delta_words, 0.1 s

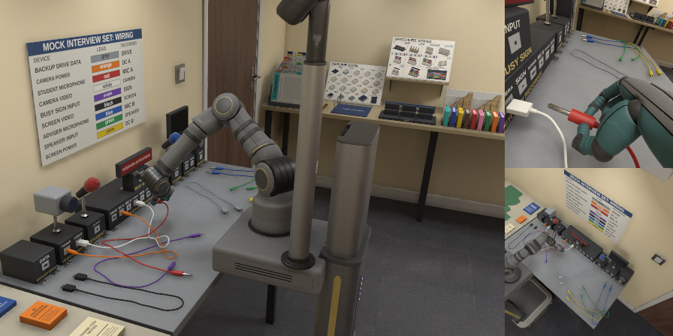R -299 734 1526, -41 86 31, 61 0 79, 4, tips 14 26 91, 16 46 92, 5 37 53. Base. Camera 806, 1 36 93, 100 -4 0

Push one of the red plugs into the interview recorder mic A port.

R left 18 down 17 near 5 ccw 13 close 4t502517491i504482486m500500500 B500500500
